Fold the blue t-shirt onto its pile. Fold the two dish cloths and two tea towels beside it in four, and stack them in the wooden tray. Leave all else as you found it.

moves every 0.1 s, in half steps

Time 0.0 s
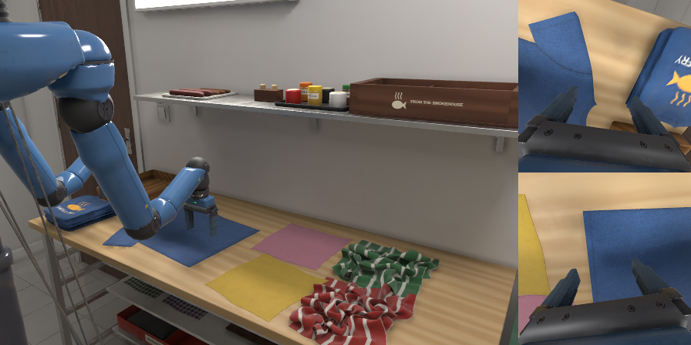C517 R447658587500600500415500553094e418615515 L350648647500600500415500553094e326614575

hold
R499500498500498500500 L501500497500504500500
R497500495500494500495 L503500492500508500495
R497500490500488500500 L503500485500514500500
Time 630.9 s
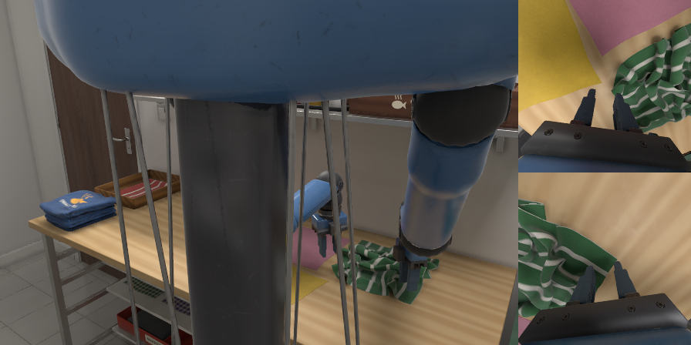C517 R604668514501600499516499401035e581589440 L551654538505600508596493527034e497600472

R500524500
R500526500
R501524502
R501520502
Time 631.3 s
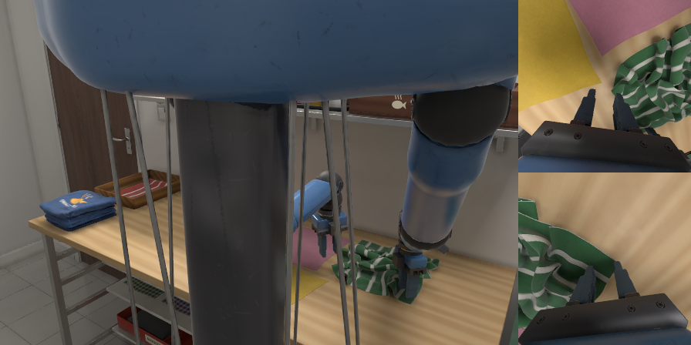C517 R604673514501600499516499401035e582587443 L551654538505600508596493527034e497600472

R500518500
R500514500
R500512500
R499510498
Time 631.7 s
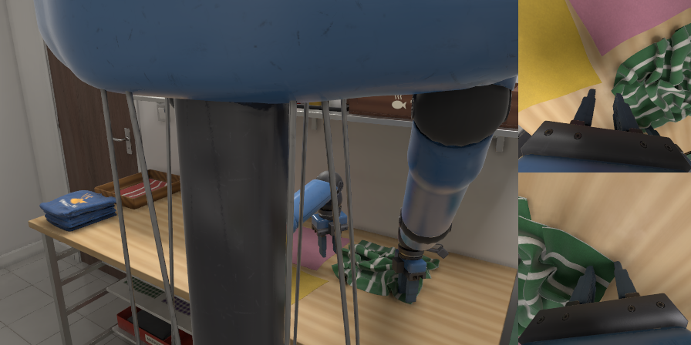C517 R604677514501600499516499401035e583585445 L551654538505600508596493527034e497600472

R500508500
R500506500
hold
R499504498
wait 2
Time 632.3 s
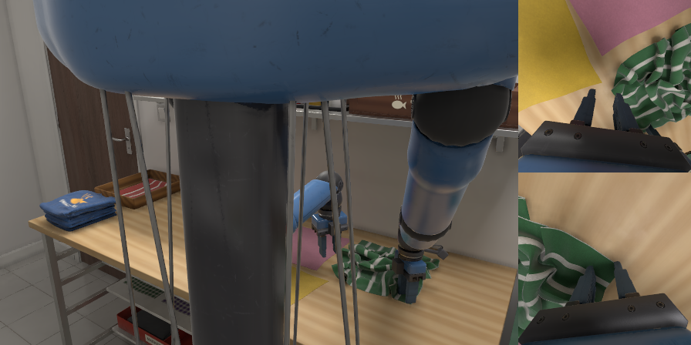C517 R604678514501600499516499401035e583584446 L551654538505600508596493527034e497600472

R499506498501500502500
R499506498502500504500
hold
hold
R499506498500498500496
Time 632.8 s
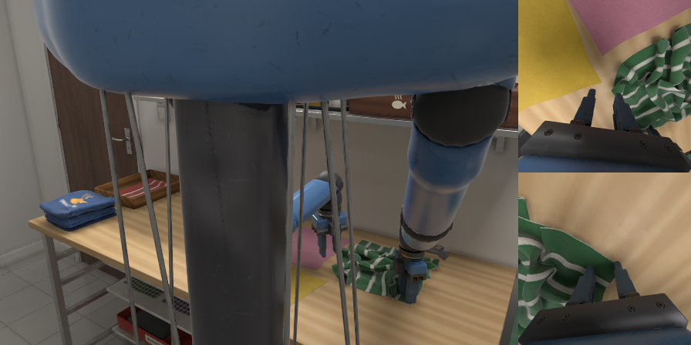C517 R604678514499600500516500401035e583584446 L551654538505600508596493527034e497600472

hold
hold
hold
R499506498501500502496
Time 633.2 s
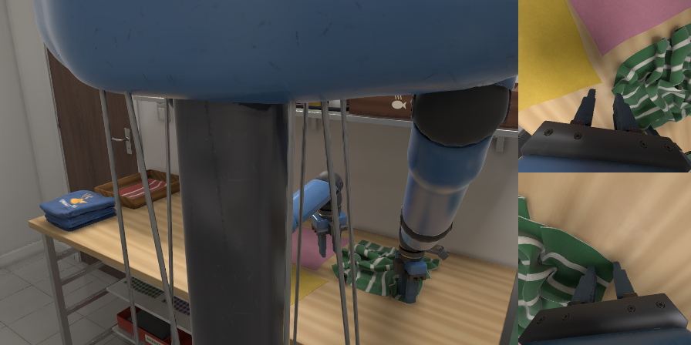C517 R604678514500600500516500401031e583584446 L551654538505600508596493527034e497600472

hold
hold
R499506498500500500496
hold
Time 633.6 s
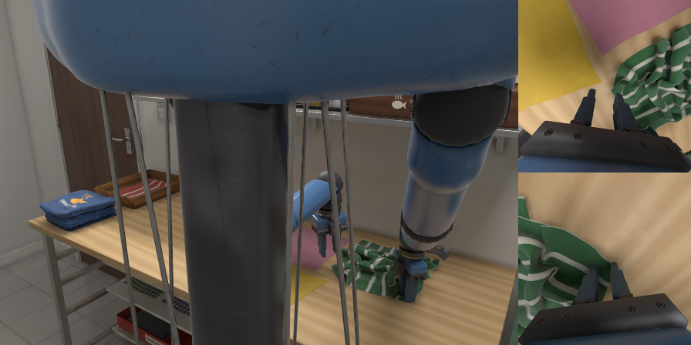C517 R604678514499600500516501401024e583584445 L551654538505600508596493527034e497600472

hold
hold
R500506500500500500496
hold
hold
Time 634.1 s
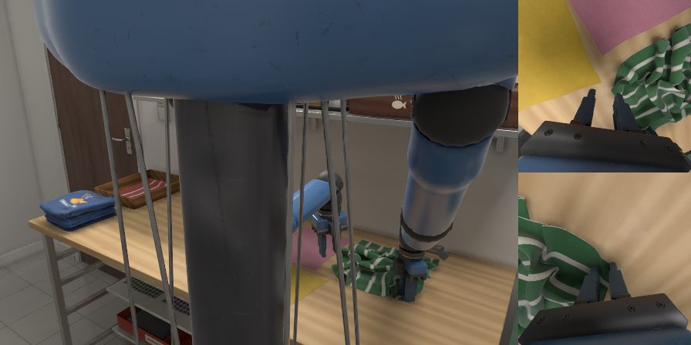C517 R604678514500600500516500401020e583584446 L551654538505600508596493527034e497600472

hold
R499506498501500502495
hold
hold
hold
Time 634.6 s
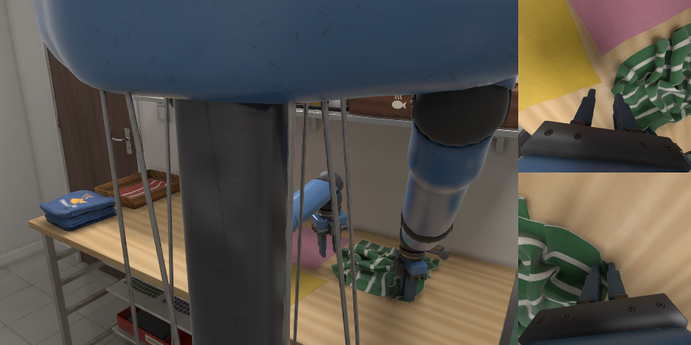C517 R604678514499600501516501401015e583584445 L551654538505600508596493527034e497600472

R499506498500500500496
hold
hold
hold
R499506498500498500496
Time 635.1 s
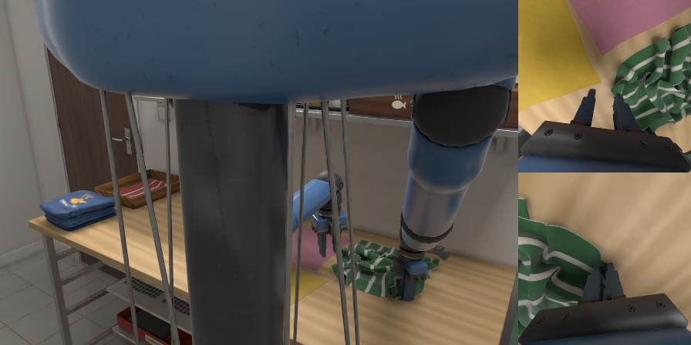C517 R604678514499600501516501401012e583585445 L551654538505600508596493527034e497600472

hold
R499506498498500501500
hold
R499506498500500500495
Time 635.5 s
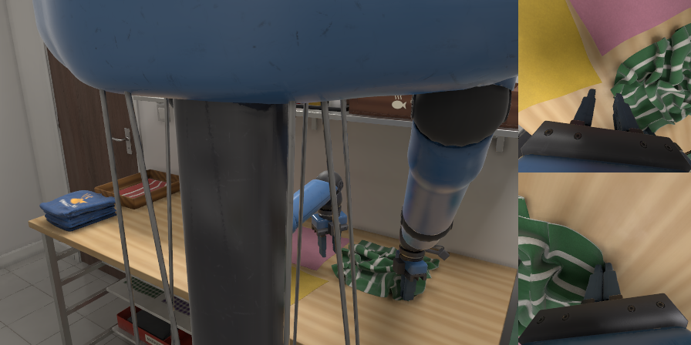C517 R604678514499600500516500401006e583584446 L551654538505600508596493527034e497600472

hold
hold
hold
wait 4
R498500496
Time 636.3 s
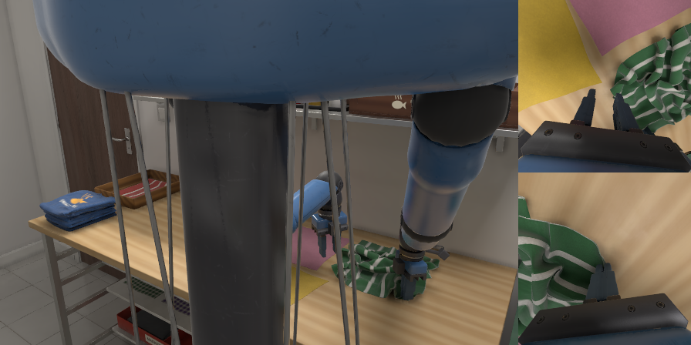C517 R604678514499600501516501401002e583584445 L551654538505600508596493527034e497600472

R500490496
R502478495
R504472491
R507468487
